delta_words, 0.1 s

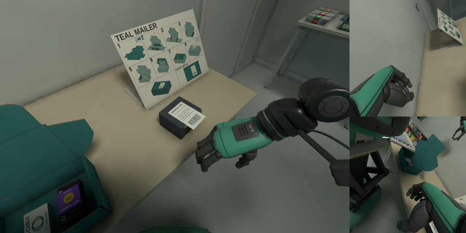R 111 351 147, -2 100 -1, -100 -2 -5, 67, tips 15 5 125, 21 88 125, 4 88 125, -13 88 122, -27 86 110. L -628 96 267, 0 100 3, -18 3 -98, 6, tips 15 -34 125, 21 -60 126, 4 -51 126, -12 -51 122, -28 -90 109. Base. Head 0 42. Camera 1278, 0 77 64, 100 0 0

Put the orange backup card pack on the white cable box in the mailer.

R right 0 tipaway 0 open 1t500500500i500500500r500500500l499504499 L right 0 tipaway 0 close 6t500495500i500506500m500500500r500500500l500500500 B500500500 E501500
